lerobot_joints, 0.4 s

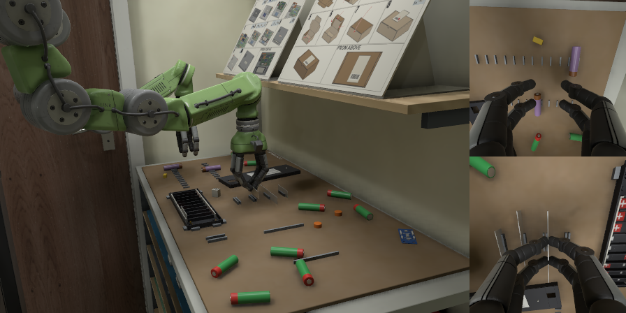R joints -22 12 54 33 138 122 -20, 556 -1 914, 0 1 -100, -100 1 0, 0, tips 18 -5 146, 18 7 146, -18 7 146, -18 -5 145. L joints 21 -12 60 66 117 152 6, 464 345 945, 0 0 -100, 0 100 0, 40, tips 18 28 147, 18 -27 147, -18 -27 147, -18 28 147. Torso joints 767. Base. Camera 184 -1042 1279, 29 92 -25, 95 -32 -5
{"right_j1.pos": -22.3, "right_j2.pos": 12.3, "right_j3.pos": 54.0, "right_j4.pos": 32.8, "right_j5.pos": 138.0, "right_j6.pos": 122.4, "right_j7.pos": -19.6, "right_grip.pos": 0, "right_thumb_x.pos": 18.4, "right_thumb_y.pos": -4.9, "right_thumb_z.pos": 146.3, "right_index_x.pos": 18.4, "right_index_y.pos": 6.9, "right_index_z.pos": 146.4, "right_middle_x.pos": -18.4, "right_middle_y.pos": 6.6, "right_middle_z.pos": 145.7, "right_ring_x.pos": -18.4, "right_ring_y.pos": -5.4, "right_ring_z.pos": 145.5, "left_j1.pos": 20.9, "left_j2.pos": -11.9, "left_j3.pos": 60.5, "left_j4.pos": 66.0, "left_j5.pos": 116.6, "left_j6.pos": 151.7, "left_j7.pos": 5.7, "left_grip.pos": 31, "left_thumb_x.pos": 18.4, "left_thumb_y.pos": 28.1, "left_thumb_z.pos": 146.8, "left_index_x.pos": 18.4, "left_index_y.pos": -27.4, "left_index_z.pos": 146.7, "left_middle_x.pos": -18.4, "left_middle_y.pos": -27.4, "left_middle_z.pos": 146.7, "left_ring_x.pos": -18.4, "left_ring_y.pos": 28.0, "left_ring_z.pos": 146.5, "t1.pos": 766.9, "forward.pos": 0.0, "left.pos": 0.0, "turn_left.pos": 0.0}

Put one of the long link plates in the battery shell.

{"right_j1.pos": -27.3, "right_j2.pos": -2.7, "right_j3.pos": 65.1, "right_j4.pos": 40.9, "right_j5.pos": 133.6, "right_j6.pos": 129.4, "right_j7.pos": -18.9, "right_grip.pos": 0, "right_thumb_x.pos": 18.4, "right_thumb_y.pos": 8.5, "right_thumb_z.pos": 139.2, "right_index_x.pos": 18.4, "right_index_y.pos": -13.9, "right_index_z.pos": 135.6, "right_middle_x.pos": -18.4, "right_middle_y.pos": -11.6, "right_middle_z.pos": 136.3, "right_ring_x.pos": -18.4, "right_ring_y.pos": 10.7, "right_ring_z.pos": 136.6, "left_j1.pos": 20.9, "left_j2.pos": -12.0, "left_j3.pos": 60.5, "left_j4.pos": 66.0, "left_j5.pos": 116.6, "left_j6.pos": 151.7, "left_j7.pos": 5.7, "left_grip.pos": 32, "left_thumb_x.pos": 18.4, "left_thumb_y.pos": 28.3, "left_thumb_z.pos": 146.8, "left_index_x.pos": 18.4, "left_index_y.pos": -28.4, "left_index_z.pos": 146.6, "left_middle_x.pos": -18.4, "left_middle_y.pos": -28.4, "left_middle_z.pos": 146.6, "left_ring_x.pos": -18.4, "left_ring_y.pos": 28.4, "left_ring_z.pos": 146.6, "t1.pos": 766.9, "forward.pos": -0.2, "left.pos": 0.0, "turn_left.pos": 0.0}
